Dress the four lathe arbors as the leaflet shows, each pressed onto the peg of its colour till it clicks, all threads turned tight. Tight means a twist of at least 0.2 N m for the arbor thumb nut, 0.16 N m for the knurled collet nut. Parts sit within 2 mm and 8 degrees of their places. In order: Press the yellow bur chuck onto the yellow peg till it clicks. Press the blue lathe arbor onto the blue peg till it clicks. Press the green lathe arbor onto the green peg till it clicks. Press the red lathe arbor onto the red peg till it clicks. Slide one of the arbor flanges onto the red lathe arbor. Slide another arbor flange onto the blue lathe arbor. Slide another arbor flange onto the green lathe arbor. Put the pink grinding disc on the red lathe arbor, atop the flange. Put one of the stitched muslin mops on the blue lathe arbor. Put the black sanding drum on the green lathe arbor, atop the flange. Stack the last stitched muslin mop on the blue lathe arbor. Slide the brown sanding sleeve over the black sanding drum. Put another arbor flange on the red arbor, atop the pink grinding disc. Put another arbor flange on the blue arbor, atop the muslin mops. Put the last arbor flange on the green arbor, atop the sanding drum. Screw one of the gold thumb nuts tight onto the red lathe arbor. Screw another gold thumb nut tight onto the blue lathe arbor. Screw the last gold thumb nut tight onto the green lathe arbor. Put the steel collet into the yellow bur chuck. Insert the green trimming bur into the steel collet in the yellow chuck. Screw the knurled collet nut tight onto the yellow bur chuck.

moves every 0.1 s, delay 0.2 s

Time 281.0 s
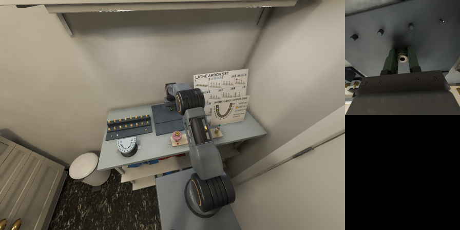C549 R498658406501600500597499526026e518572333

R502487498
R507475495
R518470487
R529473480
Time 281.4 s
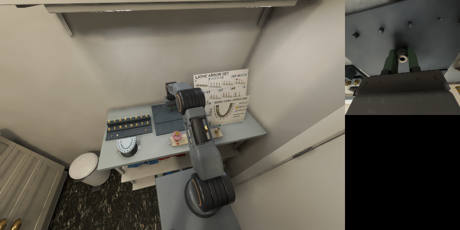C549 R499654406501600500597499526025e518571332

R536479474
R539485471
R541488470
R541488471
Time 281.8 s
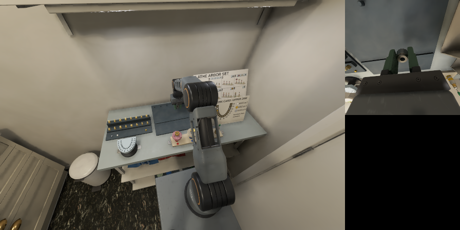C549 R511644397500600501597500526025e524558324

R541488471
R541488471
R541488470
R542489470
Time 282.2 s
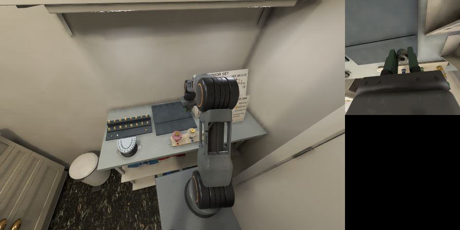C549 R529639385500600501597500526025e532548313

R541489471
R541488471
R541488471
R541488470
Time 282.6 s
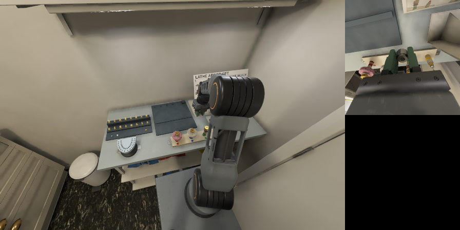C549 R546635372500600500597500526025e539541302

R541489471
R541491471
R536499475
R528506480
